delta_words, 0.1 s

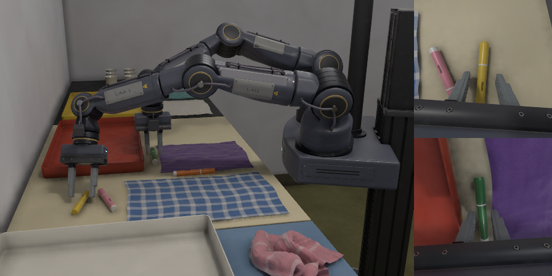R -170 501 1404, 0 100 0, 98 0 18, 26. L -318 500 1082, -2 87 -50, -100 0 3, 42. Base. Camera 528, 0 31 95, 100 0 0

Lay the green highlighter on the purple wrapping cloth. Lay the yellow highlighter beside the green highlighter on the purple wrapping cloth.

R down 1 L left 1 tipaway 0 B500500500
